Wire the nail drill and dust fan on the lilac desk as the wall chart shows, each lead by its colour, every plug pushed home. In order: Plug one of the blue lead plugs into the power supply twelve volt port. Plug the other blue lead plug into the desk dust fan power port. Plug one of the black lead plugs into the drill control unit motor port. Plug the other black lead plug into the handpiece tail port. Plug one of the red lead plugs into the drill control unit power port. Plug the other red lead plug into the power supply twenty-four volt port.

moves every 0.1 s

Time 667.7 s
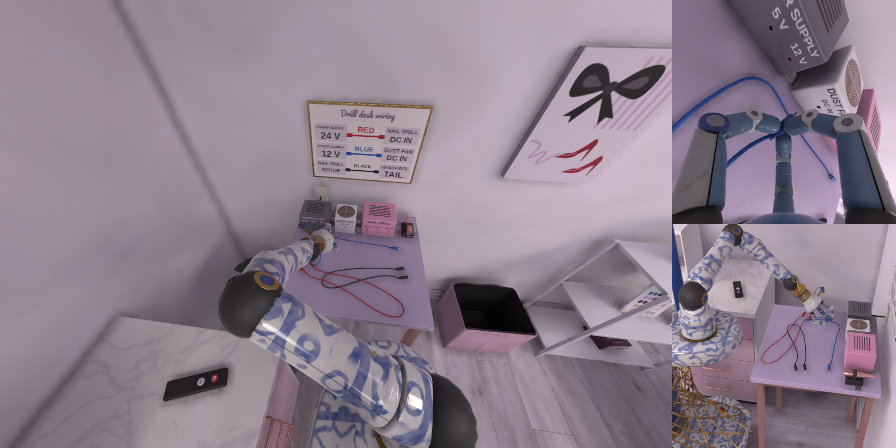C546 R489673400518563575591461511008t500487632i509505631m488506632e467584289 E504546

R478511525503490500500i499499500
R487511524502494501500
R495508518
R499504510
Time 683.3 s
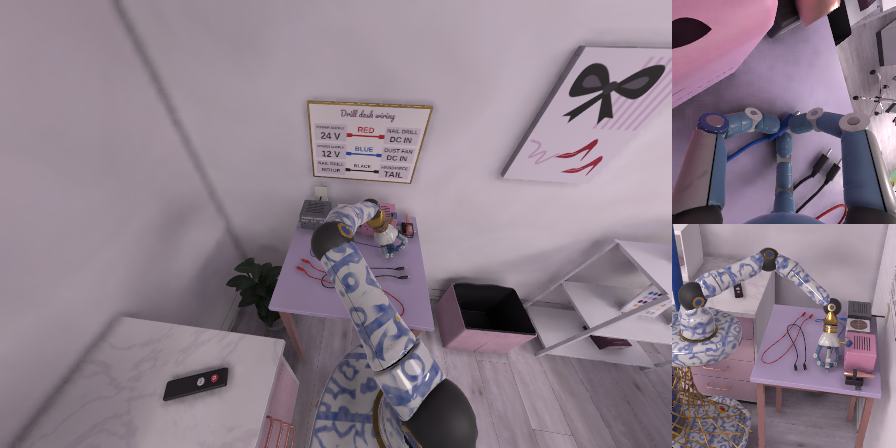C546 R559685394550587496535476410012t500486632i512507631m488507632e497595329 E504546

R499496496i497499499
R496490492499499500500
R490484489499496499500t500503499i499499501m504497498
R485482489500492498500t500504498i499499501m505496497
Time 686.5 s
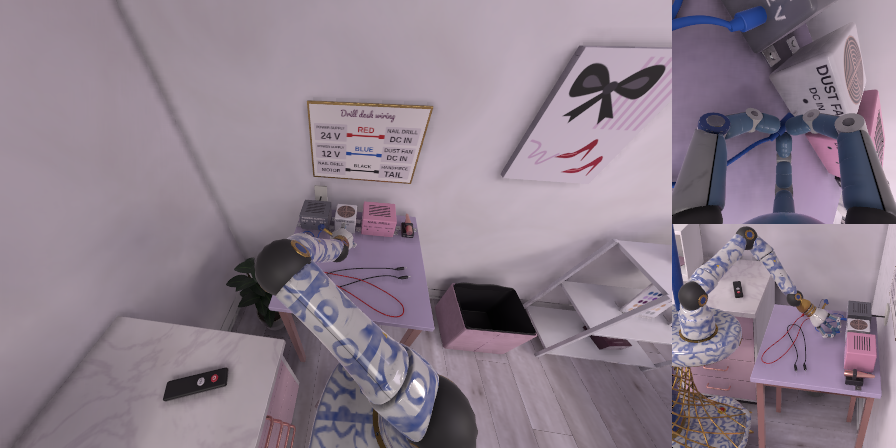C546 R506678407511561579590460518009t500486632i509506631m488507632e477582305 E504546

Ri501500501
R500499502
R500498503501500500500
R500498504
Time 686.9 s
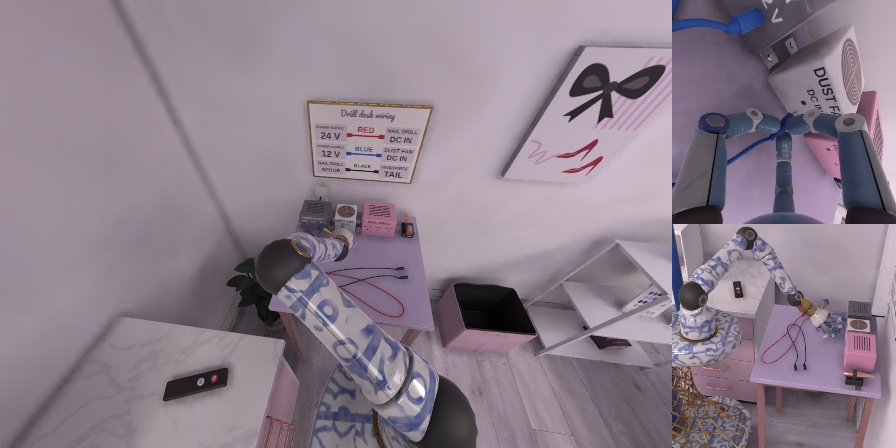C546 R506677408511560579590460518009t500487632i510506632m489507632e477582305 E504546

R500498504
R500498504
R499498504
R499498504501500501500
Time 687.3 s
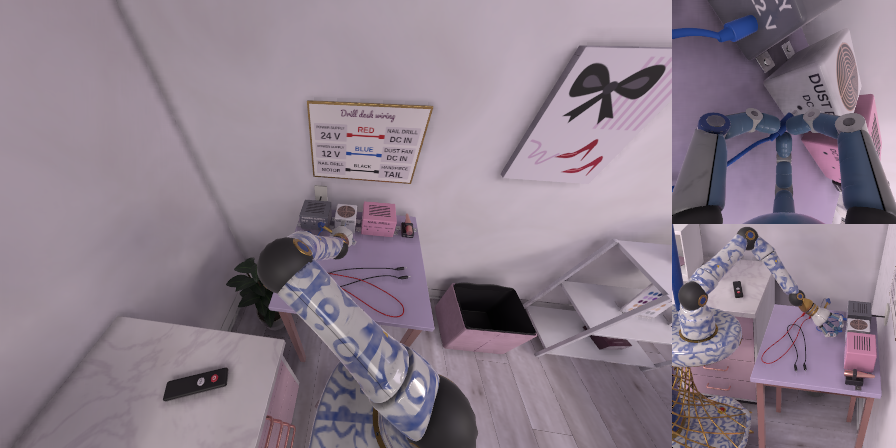C546 R506676410511560579590460518009t500487632i510506632m489507632e478582306 E504546

R500498504
R501499503
hold
R501501501
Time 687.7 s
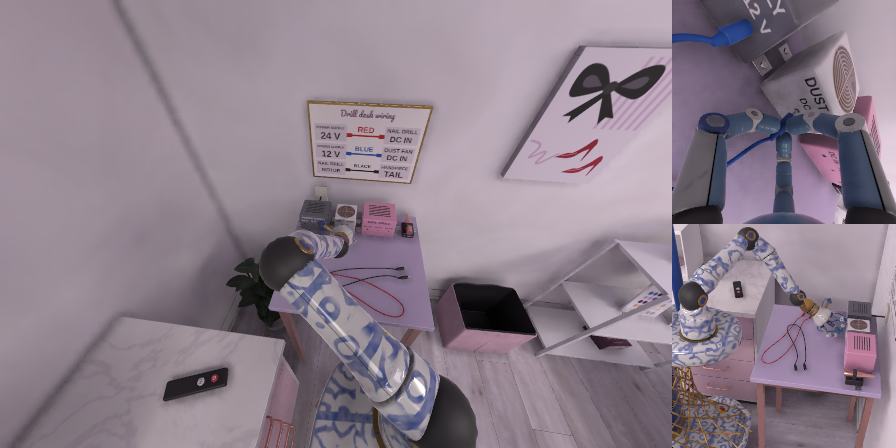C546 R506676411511560579590460518009t500487632i510506632m489507632e478582307 E504546

R502501501
hold
R501500501
R501500502
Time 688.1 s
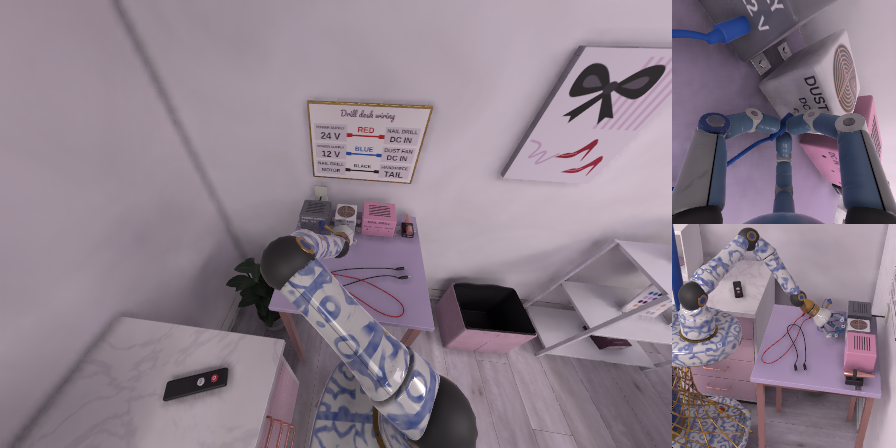C546 R506677411511560579590460518009t500487632i510506632m489507632e479582307 E504546

R501501502
Rt500505497i496498497m506494495
R501500501i498499498
R501501502
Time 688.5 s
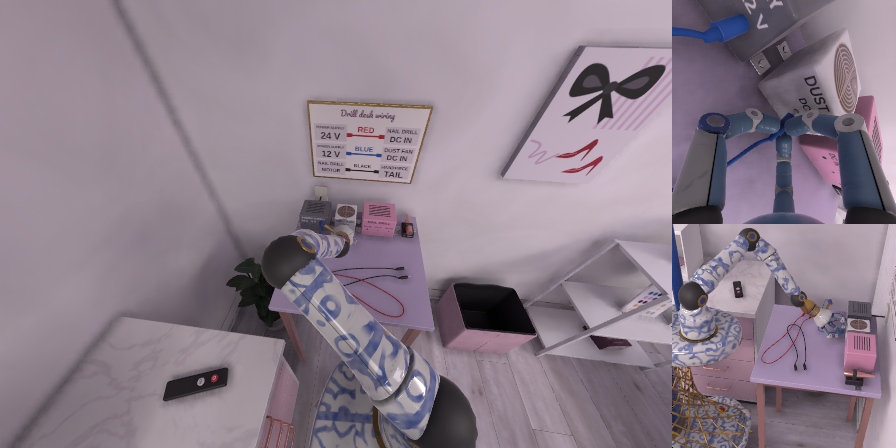C546 R507677412511560579590460518008t500487632i509505630m489507632e479583308 E504546

R501501502
R500499500t500506496m506493494
Rm507493494
hold
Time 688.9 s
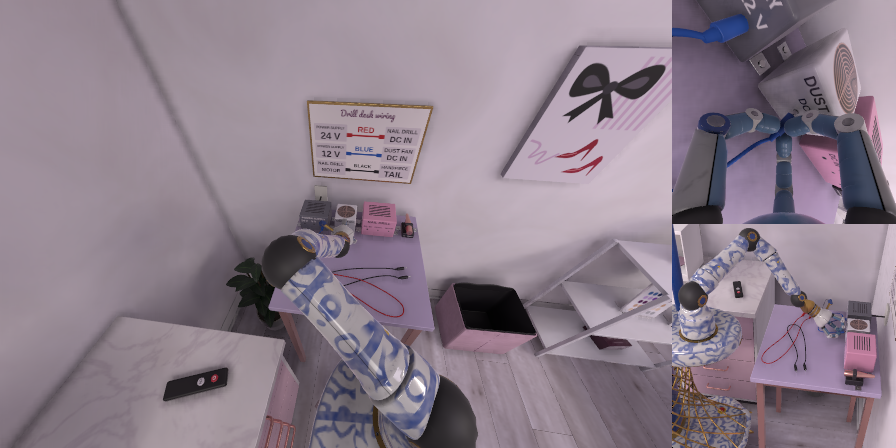C546 R507677412511560579590460518008t500487632i508505630m489507632e479583308 E504546

Ri497498498
Ri499499500
hold
Rt500505496i501501501m506494495
R500497500
R500496501
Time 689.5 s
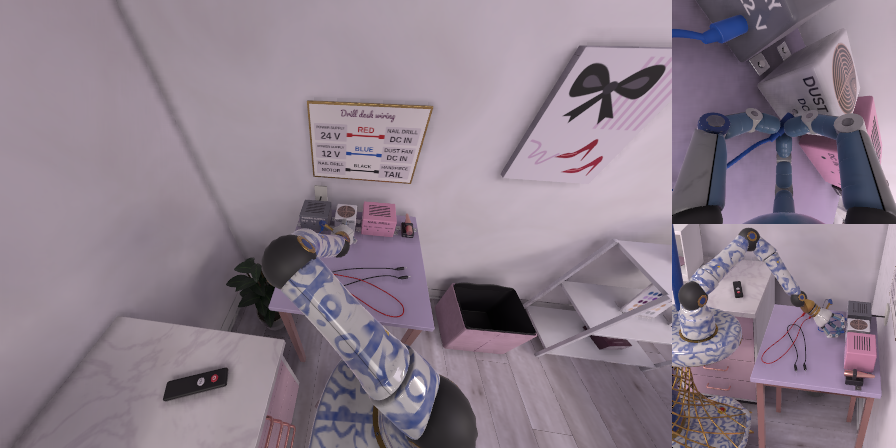C546 R507676412511560579590460518008t500486632i508505630m489507632e479582308 E504546

R500495502503500499500i498499499m507494495
R501495504506500499500t500506496i496498498m508493494
R500496506505500499500t500507496i496497497m508493493
R501498507503500500500
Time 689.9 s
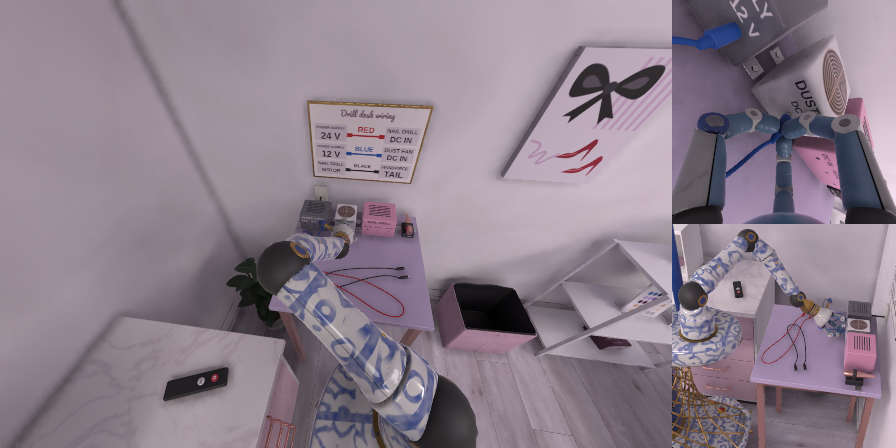C546 R507675413512555583590458515006t500486632i506503628m488506632e477585307 E504546

Ri499500500m508492494
Ri500500501
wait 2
R500500502t500505497m506495496
R500500501t500501499m502498499
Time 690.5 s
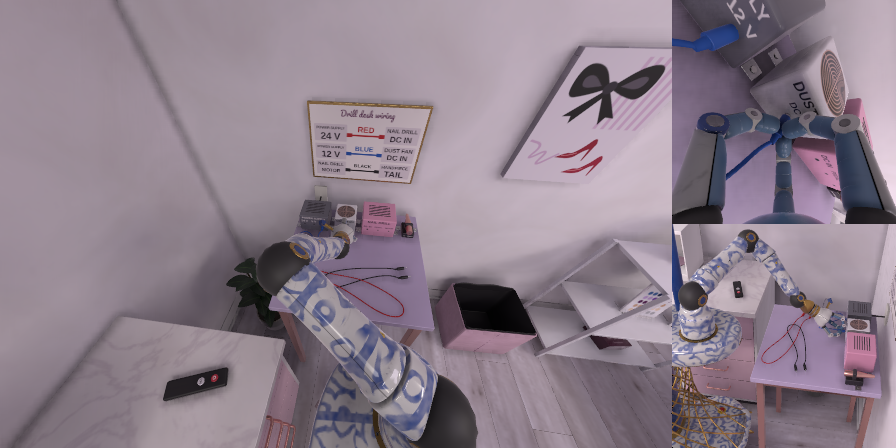C546 R507675413511555583590458515006t500486632i506503629m488506632e476586307 E504546

R500500500t500499500m499500500
R500501499502500500500t500498500i501501500m499501500
R499503495506500499500t500498500i502501500m498501500
R499504493512500498500t500498500i503502500m498501500
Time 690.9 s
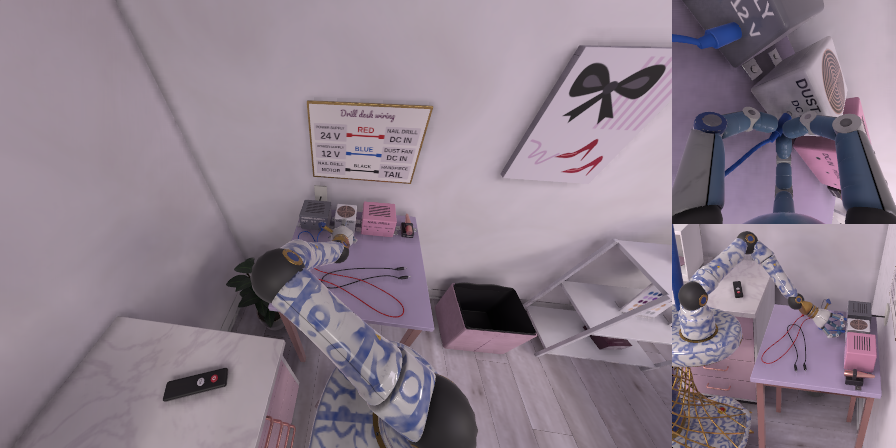C546 R507675412512550586589457513010t500484632i507504629m487507632e474588305 E504546

R499504493515500497500t500497500i503502500m497501500
R499504494516500497500t500498500i506503501m498501500
R499504496516500497500i506503502m499501500e479555478
R499503498515500498500t500504501i501500504m502499501e484553479
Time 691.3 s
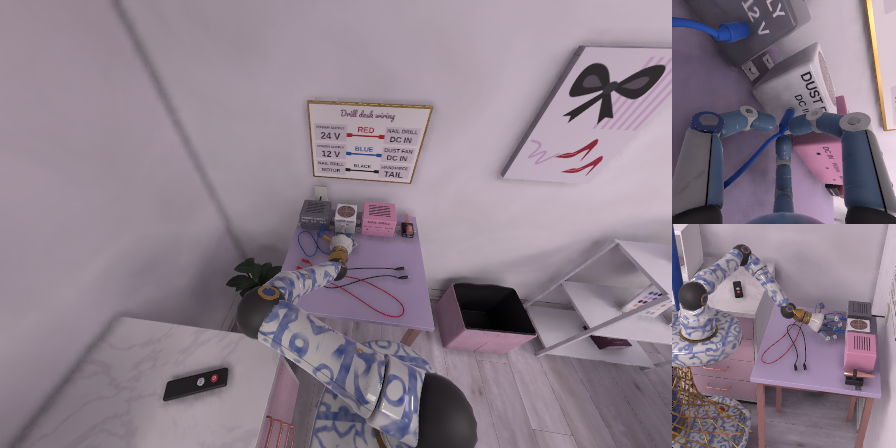C546 R506677410513529595588452503018t500482632i513507630m485508632e464608297 E504546

R500502500510500499500t500506501m504498501
Rm504498500
R501500501t500505500i496498500m505498500
R500499502t500505500i495497500m505498500
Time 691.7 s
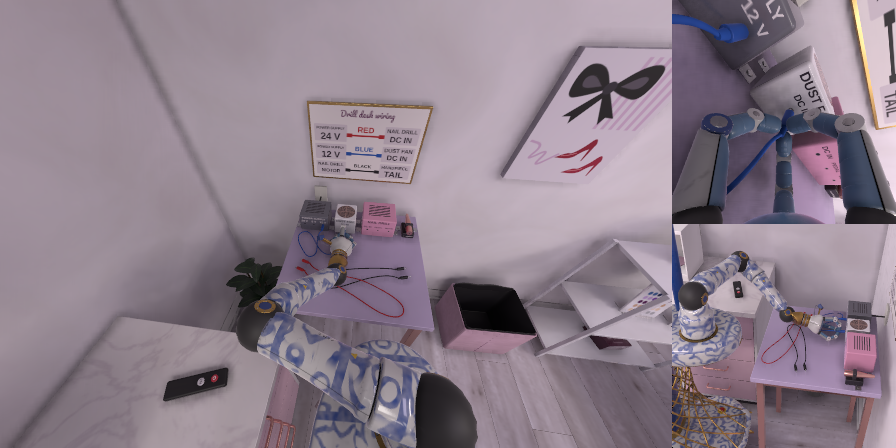C546 R506677411513524596587451500007t500489633i510505633m489506633e462617294 E504546

Rt500505500m505498500
R500500502t500502498i496498497m504498497
R501500504t500503496i495497495m506497495
R501499506t500505496i493496495m507496495
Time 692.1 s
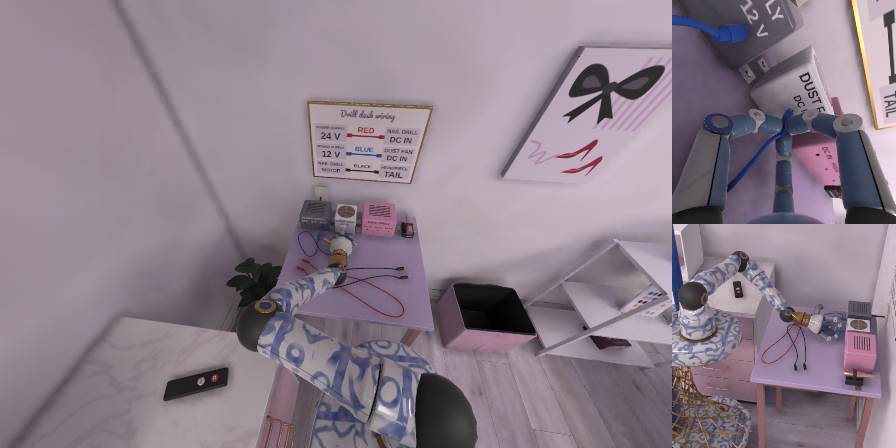C546 R506677411513524596587451500007t500489632i509505633m489506633e462617294 E504546

R501498507
R501498509
R502498510
R502499511
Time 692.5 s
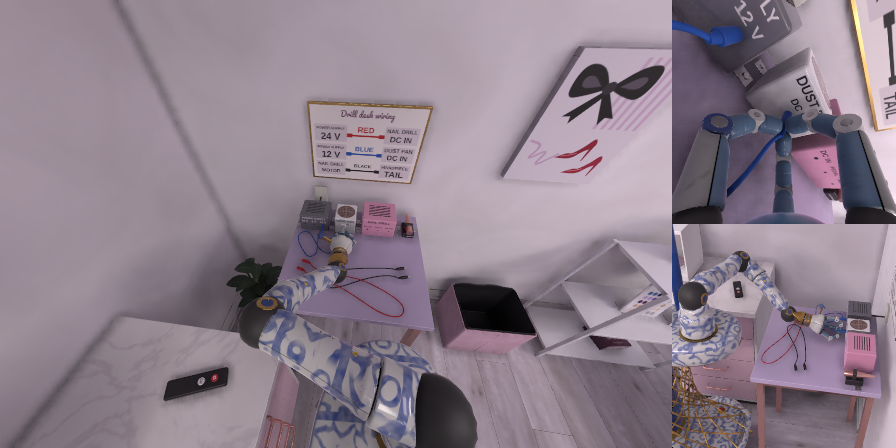C546 R507676413513524596587451500006t500489632i509505633m489506632e462617295 E504546

R501499510
R501500511
R502500511
hold
R501500507
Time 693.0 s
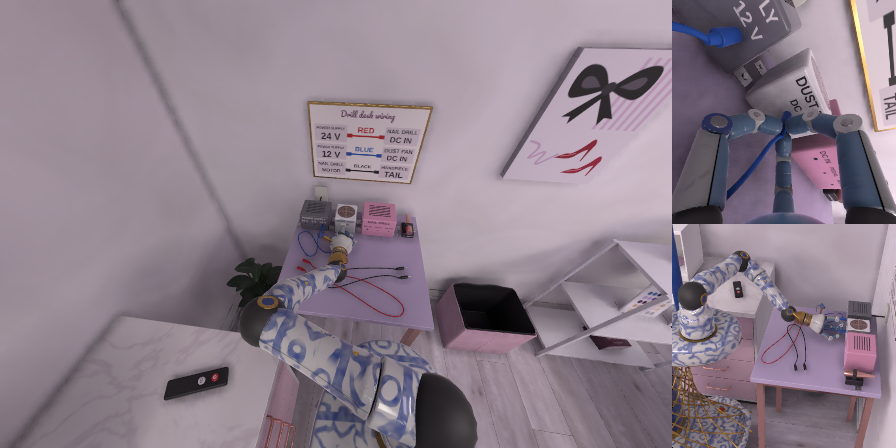C546 R507676413513524596587451500007t500489632i509505633m489506632e463616296 E504546

R500500504t500507498i492495495m509496496
R500500504
R501500504
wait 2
R501500503
R500500501
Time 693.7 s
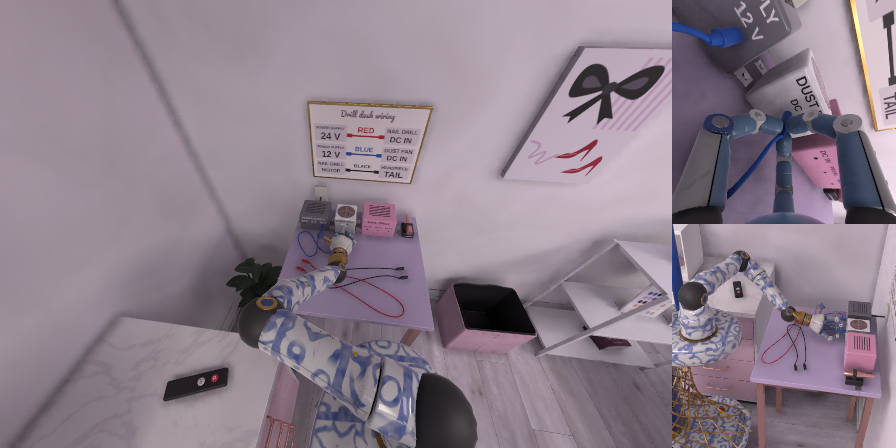C546 R506676412513524596587451500006t500490632i509506633m489506633e462616295 E504546

R500500499
R500500498m509494495
R500500498i491494493m510494493
Rt500507495i490494493m511493493
Rt500508494m511494492
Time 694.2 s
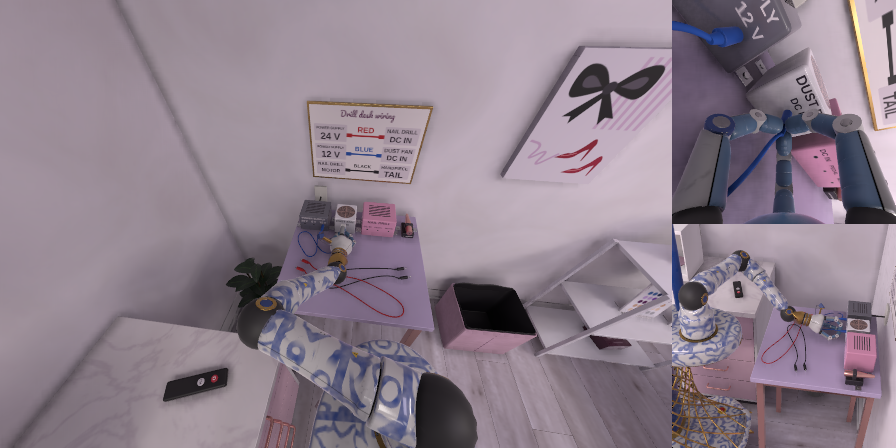C546 R506676411513523596587451500006t500490634i509505634m490506634e462616294 E504546

Ri489494492m512493491
hold
Rt500504495i493496494m508496493
Rt500496498i502501497m499500496
Rt500491500i507504499m494504498
R499499498t500490501i509505500m492504500
R499498497t500494500i507504501
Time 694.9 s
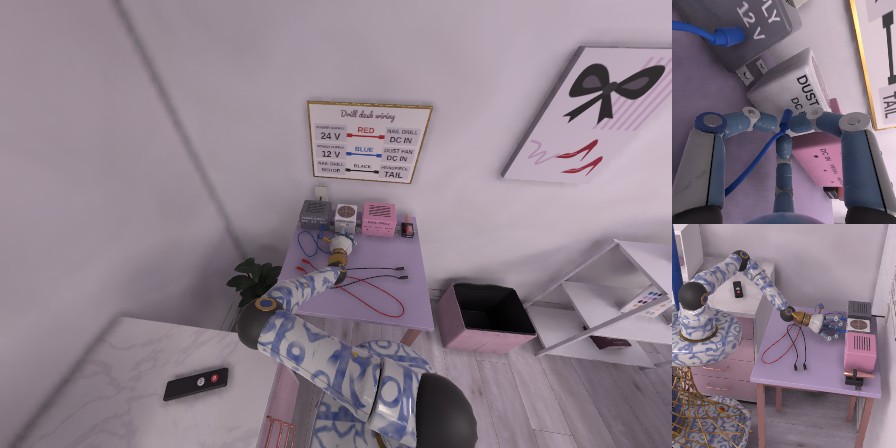C546 R506676411513524596587451500018t500482633i514508632m485508632e462616294 E504546

R499498495m497502501e496503494
R499497492i501501500e496500491
R500495489t500498500i502501500m498501500
R503490484497503500500t500493500i506504500m494504500
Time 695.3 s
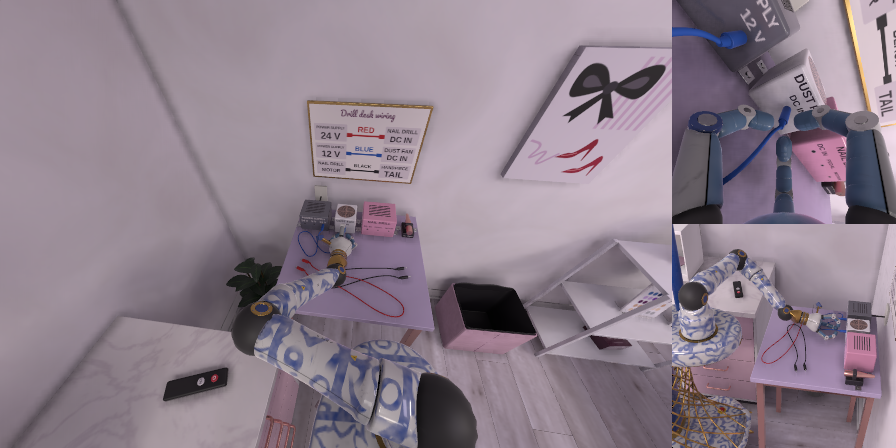C546 R506674408513524596587451500025t500479632i518510632m482510633e461615291 E504546

R506485480493507501500t500492500i507504500m493504500
R509485481490510502500
R512489485488512503500
R513493488487514504500
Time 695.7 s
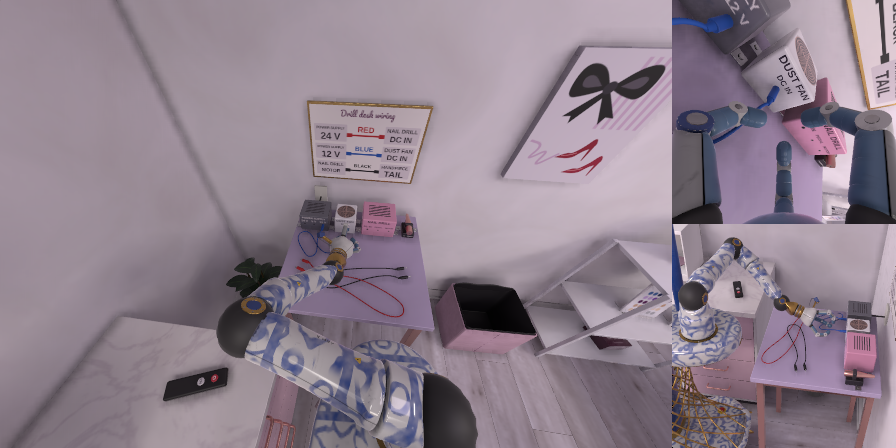C546 R510669400524536590588453495040t500472632i524514632m476514633e461599287 E504546

R513494488487514504500
R513494488488514504500
R515495488488514505500
R516496488488515506500
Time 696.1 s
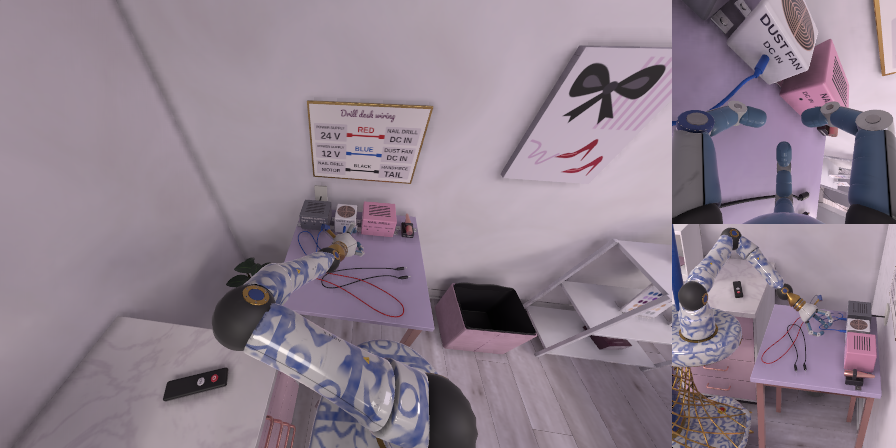C546 R516668395537553576589457486041t500471632i525514632m475514633e465588287 E504546

R519497488489515506500
R520498487490515507500
R520498487491515507500
R521498487491516507500
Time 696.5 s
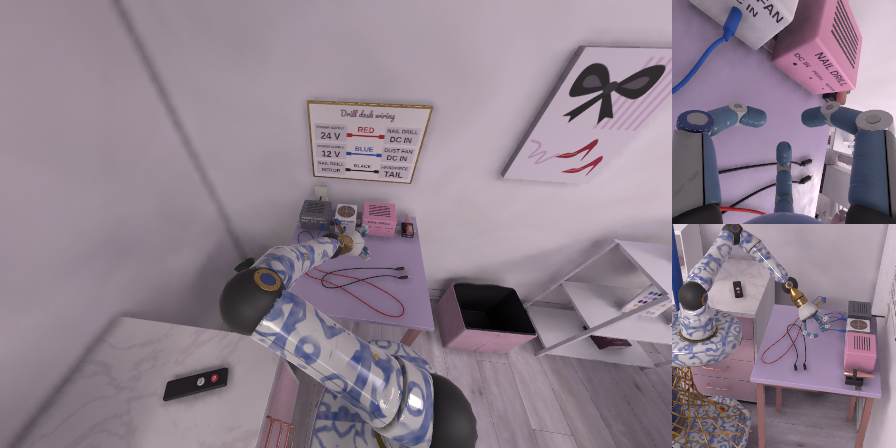C546 R524667389546567558589463472041t500471632i525514632m475514633e469580290 E504546

R522500487492516507500
R523501486493516507500
R524502486494516507500
R524502487495517506500e513494516
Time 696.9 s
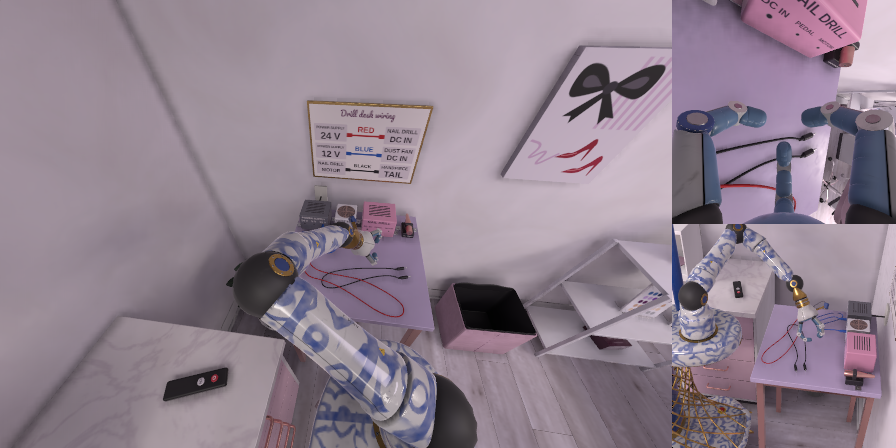C546 R534668382550577539584469456041t500471632i525514632m475514633e474577295 E504546

R525504487495518506500e512497517
R524505487496518506500
R523506488498518505500
R522506489498517504500
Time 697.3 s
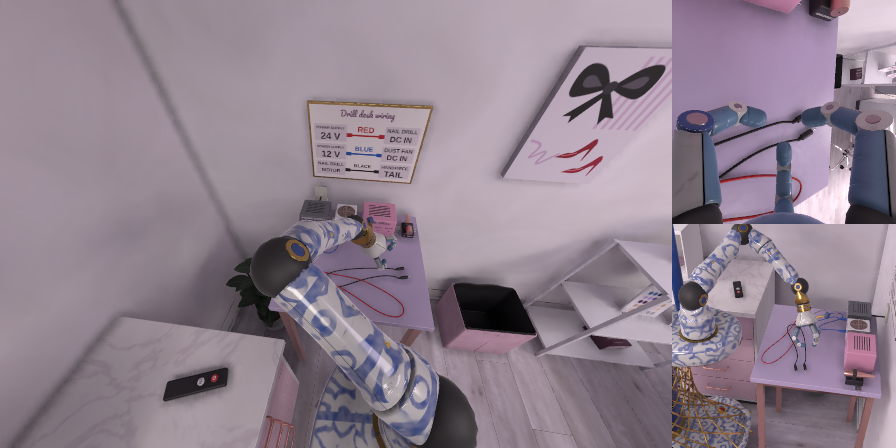C546 R544670376551583522572473436041t500471632i525514632m475514633e478577302 E504546

R521508490498517504500
R519510490499516503500
R517513491500513503500
R513514493500508502500
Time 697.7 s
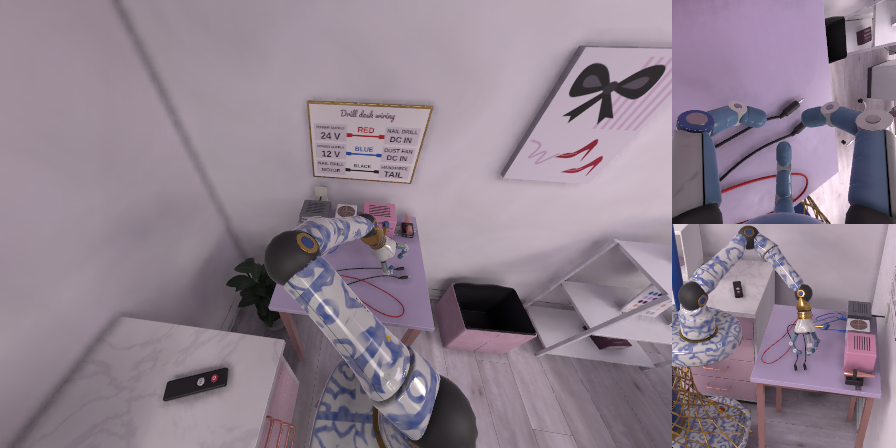C546 R552675372550586509557475422041t500471632i525514632m475514633e481580309 E504546

R509514496
R504509498
hold
hold
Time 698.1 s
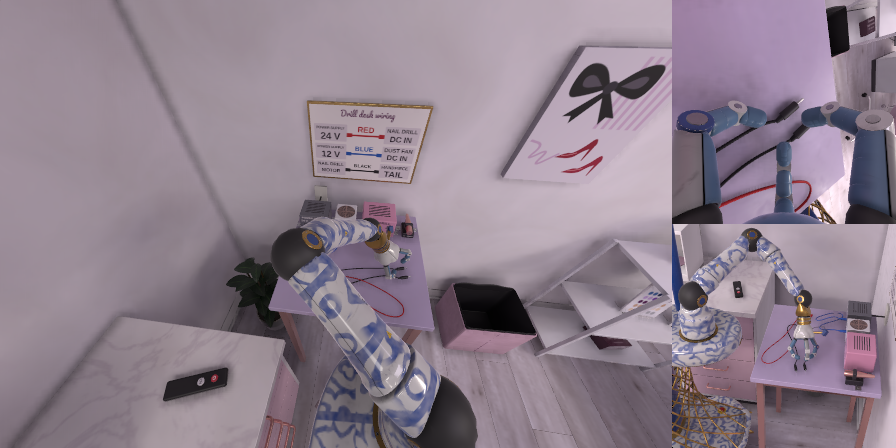C546 R555679371550586507555475421041t500471632i525514632m475514633e482581311 E504546

hold
R501500500500503500500t500507500i496498500m505497500
R503501501500508500500
R505502501500512500500i496498500
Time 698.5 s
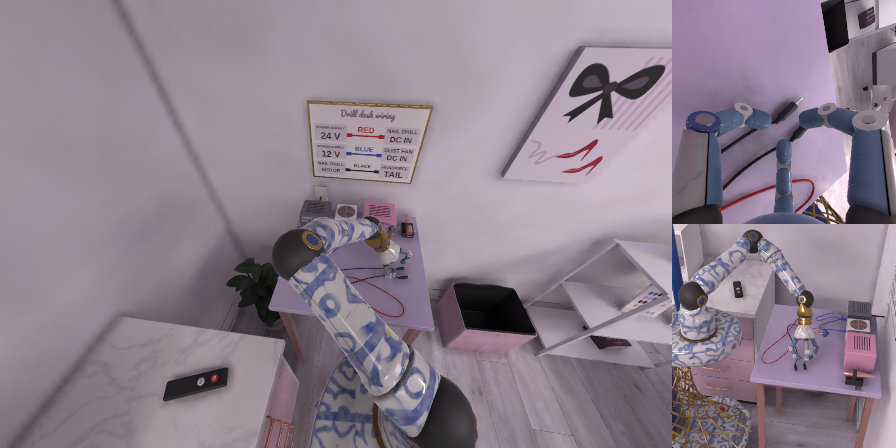C546 R555679371550586504549475417032t500477632i522513632m479512633e482583312 E504546

R505503501500513500500t500503500i496498500m504498500
R505503501500513500500i496498500m503498500
R505503501500513500500t500498500i499499499m502499499
R505503501500513500500t500501499i496497498m505497498
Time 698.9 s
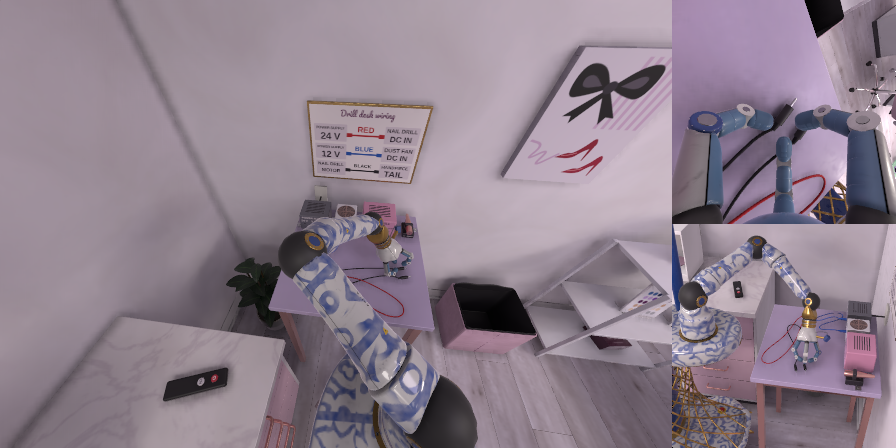C546 R557681371550586494532475409026t500478632i518511632m482510632e483589316 E504546

R504503501500512500500t500499500i499499500m501499500
R504504500500509500500t500503499i496498499m504498498
R504504500500505500500t500501501i500501501m498501501
R503504500
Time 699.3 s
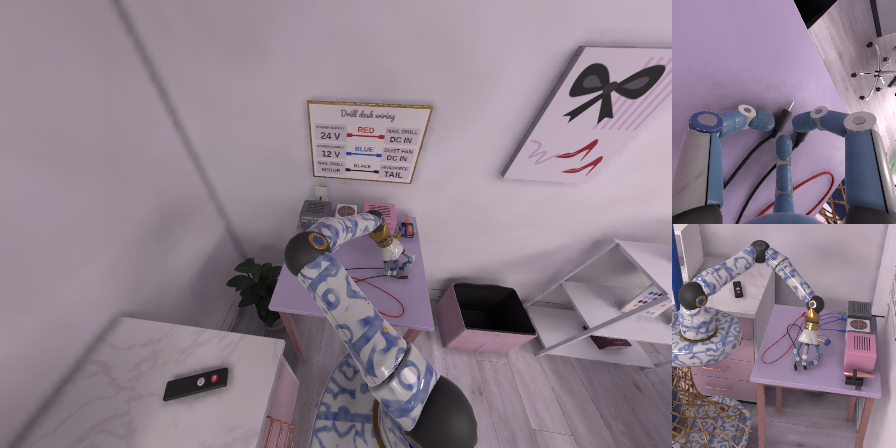C546 R559682371549586488521475406022t500480632i516510632m484509632e485593319 E504546

R502505499
R501505499i501500501
R500504499
R500503499
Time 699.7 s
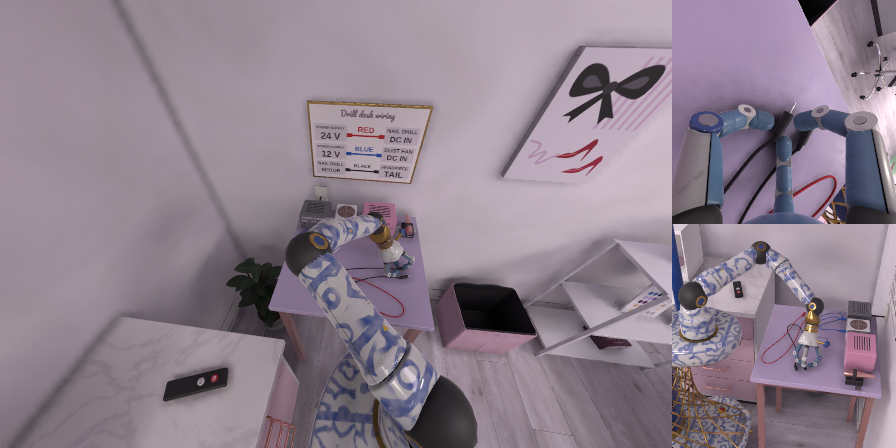C546 R559684371549586488521475406024t500480633i517510633m483510632e485594320 E504546

R500503499
R500504499
R500500500
R500499500
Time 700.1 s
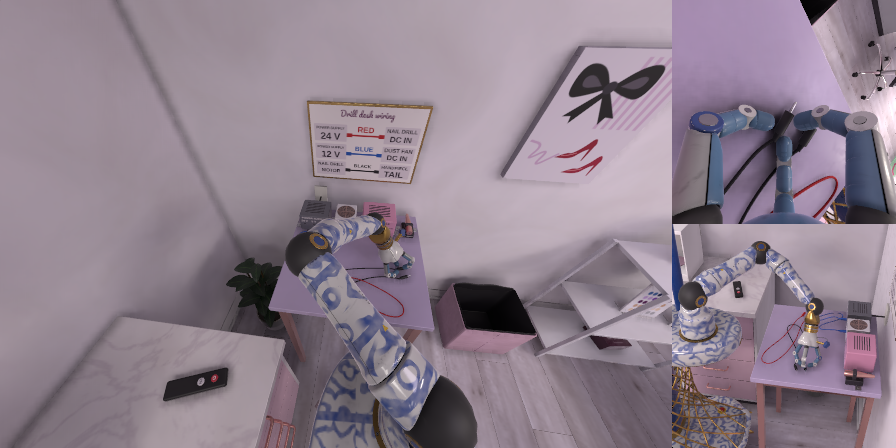C546 R559684371549587488521475406024t500480633i517510633m483510632e485594320 E504546

hold
hold
hold
hold
R500500500500493500500
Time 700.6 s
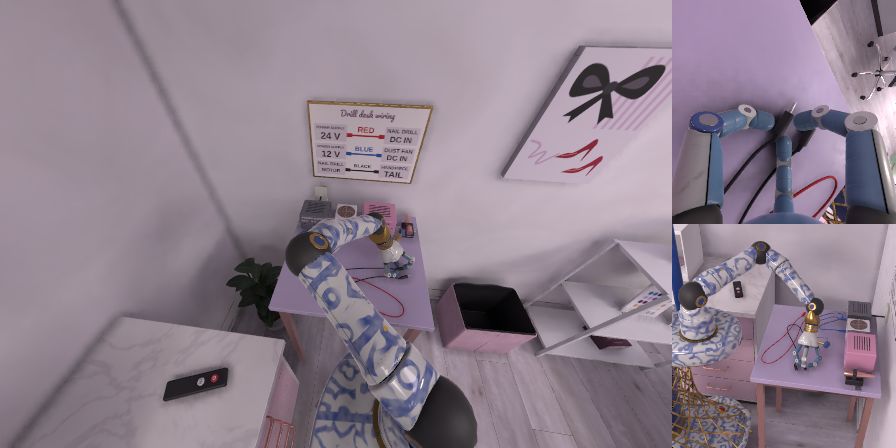C546 R560684371549586489523475406024t500480633i517510633m483510632e485594320 E504546

R501499499499486500500
R501499499499483500500
R501500500500483500500
R500500500500483500500
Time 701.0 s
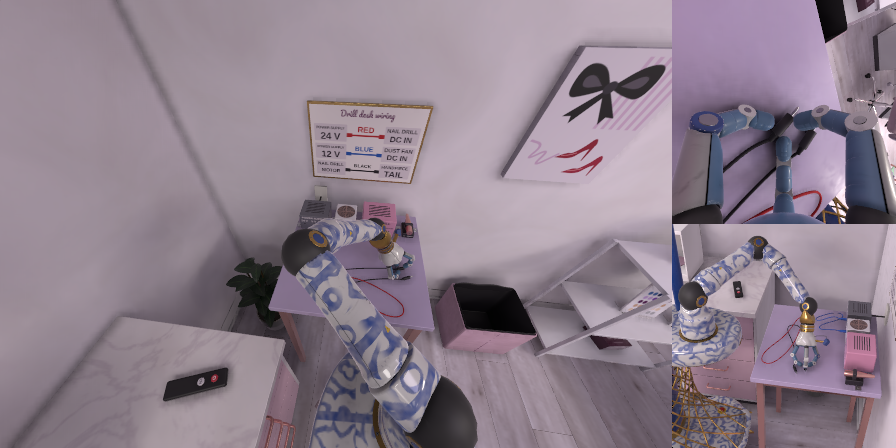C546 R560684371550586500545474414024t500480633i517510633m482510633e485589317 E504546

R500500499500484500500t500503500i497499500m502499500
R500501499500490500500t500505500i495497500m504498500
R500503500500496500500t500505500m504498500
R500503500t500504500i495497500m504498500
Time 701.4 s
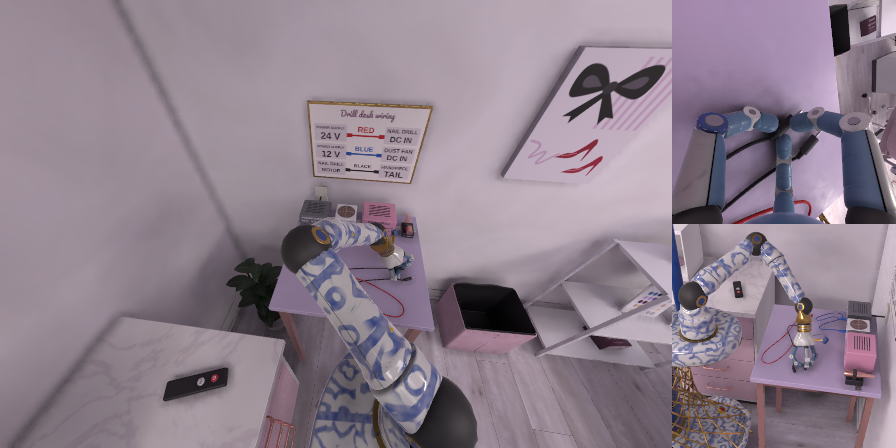C546 R560685371550586507555474421015t500485633i514508633m486508633e486584316 E504546

R501503499t500504500i499500500m504498500
Rt500500499i499499499m501499499
Rt500502498i495497497m504498497
R500503500t500503498i494496497m505497497
